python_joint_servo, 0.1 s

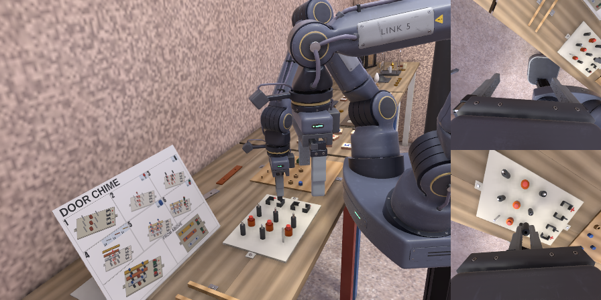R joints -26 37 -3 117 -28 38 48, 369 -67 120, -1 0 -100, 1 -100 0, 14. L joints -11 -4 -10 102 -21 83 3, 350 303 359, 0 0 -100, 0 -100 0, 110. Torso joints 583. Base. Camera 464 883 651, 5 -92 -38, -100 -2 -9
right.servo_j([-0.461, 0.646, -0.046, 2.048, -0.487, 0.662, 0.834])
right.gripper.move(0.014)
left.servo_j([-0.185, -0.063, -0.175, 1.772, -0.365, 1.444, 0.060])
left.gripper.move(0.110)
torso.move(0.583)
base.move(0.000, 0.000, 0.000)

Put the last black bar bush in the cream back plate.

right.servo_j([-0.561, 0.746, -0.022, 1.953, -0.454, 0.683, 0.923])
right.gripper.move(0.000)
left.servo_j([-0.185, -0.063, -0.176, 1.772, -0.364, 1.444, 0.059])
